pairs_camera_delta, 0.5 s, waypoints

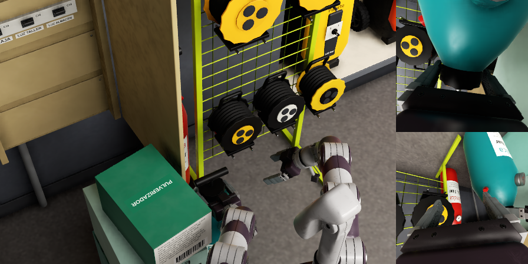R 259 131 2317, -66 29 69, -30 74 -60, 94. L 49 200 2241, -44 -49 76, -89 37 -27, 92. Camera 2363, -2 -63 -78

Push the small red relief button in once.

R: position x=-1 y=+1 z=-1 rotation rx=+0.1 ry=+0.0 rz=+0.0 | L: position x=+0 y=-3 z=-5 rotation rx=+1.3 ry=-0.3 rz=+0.2 grip=-10
